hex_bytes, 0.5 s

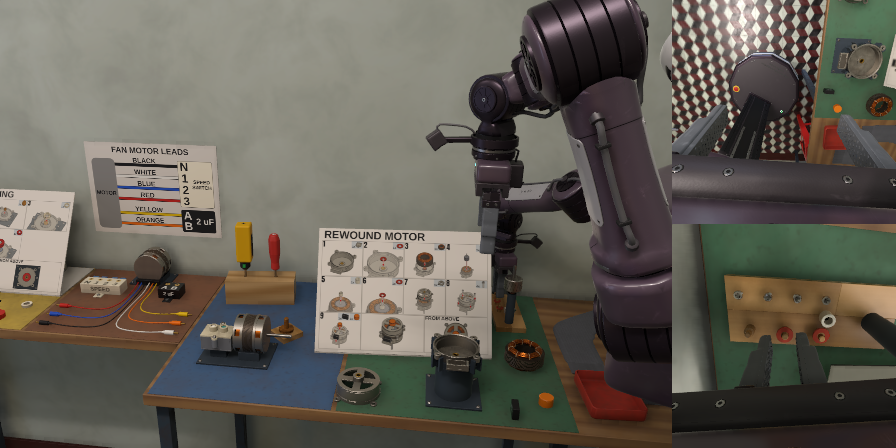R 444 749 1513, 0 100 -1, 5 -1 -100, 23. L 236 344 901, 0 100 0, 19 0 98, 110. Base. Camera 1606, 0 35 94, 100 0 0

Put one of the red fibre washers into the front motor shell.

7FD80B8CB8157FC81CCA2800800800800800800000800800800
